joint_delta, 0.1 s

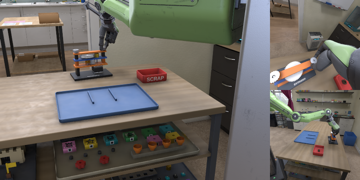R joints 45 30 56 -78 67, 644 -500 987, 22 15 -96, 20 -97 -11, 11, tips 15 29 124, 15 65 125, 7 44 63, -10 42 56. Torso joints 785. Base. Camera -135 445 1245, 51 -78 -36, -84 -54 -1

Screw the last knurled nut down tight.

R429510592517675489t501512497i501492498m500500500r500501499 B500500500
